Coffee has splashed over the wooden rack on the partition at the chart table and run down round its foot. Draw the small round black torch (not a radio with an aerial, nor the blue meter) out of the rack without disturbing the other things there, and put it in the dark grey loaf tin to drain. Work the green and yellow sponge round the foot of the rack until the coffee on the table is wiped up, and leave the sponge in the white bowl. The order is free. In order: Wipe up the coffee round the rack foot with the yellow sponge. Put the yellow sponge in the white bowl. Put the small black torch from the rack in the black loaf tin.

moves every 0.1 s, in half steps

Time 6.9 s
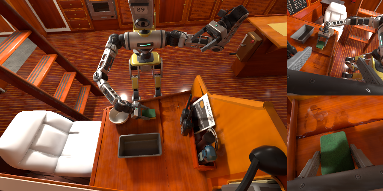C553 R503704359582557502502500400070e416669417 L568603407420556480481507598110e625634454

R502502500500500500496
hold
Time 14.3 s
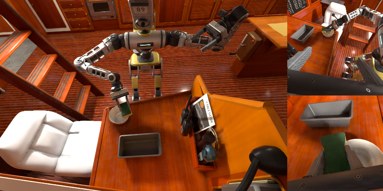C553 R461684358529562427405508469047e386650434 L568603407419556480481507598110e625634454

R397508499500496500500
R431504497
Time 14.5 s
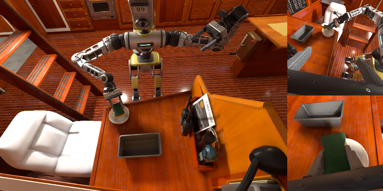C553 R453685358530562428406508468047e380647442 L568603407419556480481507598110e625634454

R472502497
hold
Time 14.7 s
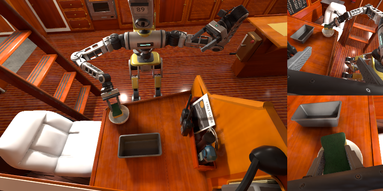C553 R449685358530562428406508468047e378646445 L568603407420556480481507598110e625634454

hold
R500500502
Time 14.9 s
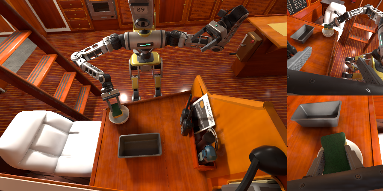C553 R449685358530562428406508468047e378646445 L568603407420556480481507598110e625634454

hold
R502512500
